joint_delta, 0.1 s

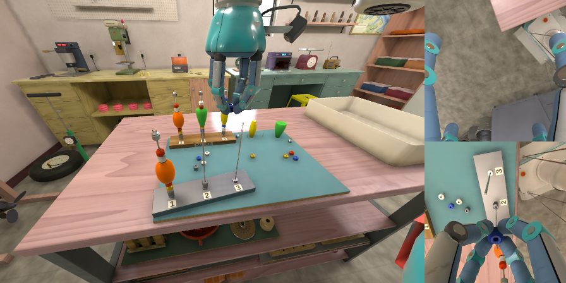R joints 67 59 -58 128 89 -96 -28, 344 -204 254, -1 -1 -100, -34 94 0, 12, tips 0 -12 124, 13 0 124, 0 14 124, -14 0 124. L joints 88 60 -59 92 -79 106 -37, 476 258 403, 0 0 -100, 0 -100 0, 126, tips 0 73 123, 73 0 123, 0 -73 123, -73 0 123. Torso joints 591. Base. Head -32 34. Camera 152 -46 343, 70 -43 -57, -52 -85 0

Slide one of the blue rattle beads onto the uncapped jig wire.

R520425475447474497520488t500502499i497500499m500496498r502500499 L500500500500501500501500 B500500500 E500500
